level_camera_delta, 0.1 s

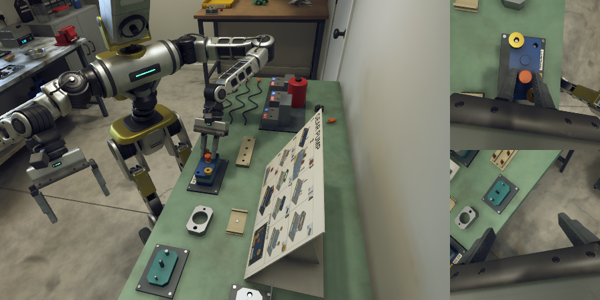R -371 494 414, 29 88 -37, -80 0 -60, 110. L -96 624 718, -18 87 -47, -93 0 36, 28. Base. Camera 1558, -4 65 76, 100 6 0

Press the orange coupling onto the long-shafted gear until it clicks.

R500500500 L506474503500496500519
